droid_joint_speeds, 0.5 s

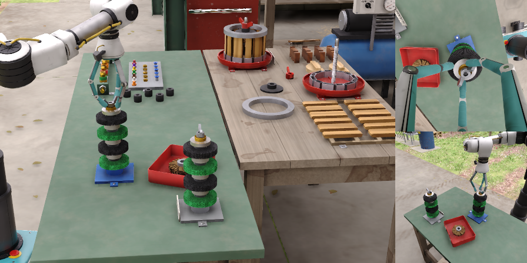R joints 74 42 -68 100 -100 103 97, 498 -138 251, 0 1 -100, -74 68 1, 37, tips 0 -24 199, 23 4 199, -22 17 200. Torso joints 432. Base. Camera 889 -1899 947, -7 91 -41, 100 8 0

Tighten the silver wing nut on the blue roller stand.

[0.04, -0.02, -0.04, -0.01, 0.01, -0.01, -0.73, 0.52, 0.000, -0.045, 0.000, 0.051, 0.048, -0.004, -0.052, 0.022, 0.001, 0.000, 0.000, 0.000, 0.000]
